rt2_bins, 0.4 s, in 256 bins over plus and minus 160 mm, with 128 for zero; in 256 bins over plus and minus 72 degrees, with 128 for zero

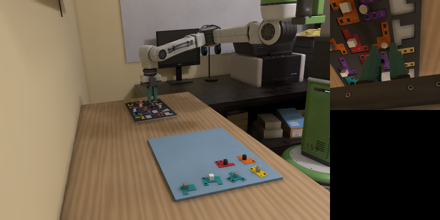R 737 -376 44, 0 0 -100, -99 16 0, 19. Base. Camera 1226 793 404, -41 -86 -32, -89 45 -6

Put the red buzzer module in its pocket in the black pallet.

0 133 178 142 128 128 127 205 128 128 128
